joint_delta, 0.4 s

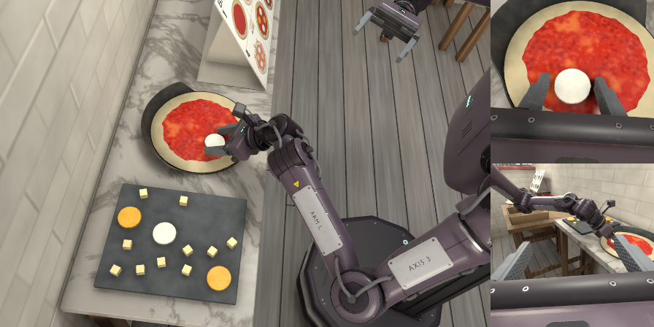R joints -51 55 47 132 -45 51 -138, 340 -196 213, 24 97 -7, 97 -23 10, 110. L joints 33 33 -48 101 -22 -61 -107, 623 105 27, 75 -5 -66, -7 -100 0, 60. Torso joints 734. Base. Camera 410 675 905, 12 -52 -85, -93 -36 9

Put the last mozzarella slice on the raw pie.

R500500500500500500500500 L478488592537395469527508 B500500500
